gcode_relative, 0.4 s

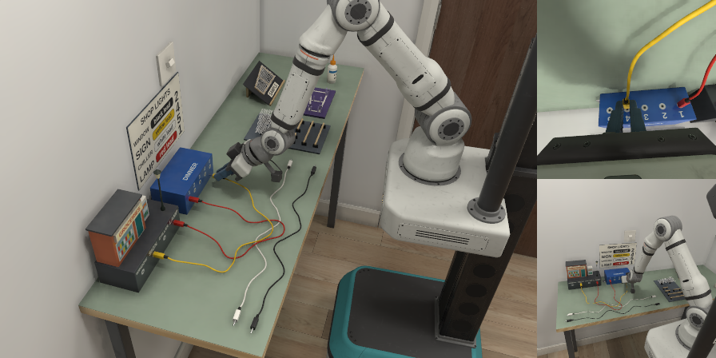R 614 134 51, 72 -4 -69, 6 100 0, 10. Camera 233 1211 971, 17 -75 -64, -97 -23 1

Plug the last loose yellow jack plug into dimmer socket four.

G91 G1 X14.6 Y-1.3 Z0.0 A0.0 B0.0 C0.0 S0.0
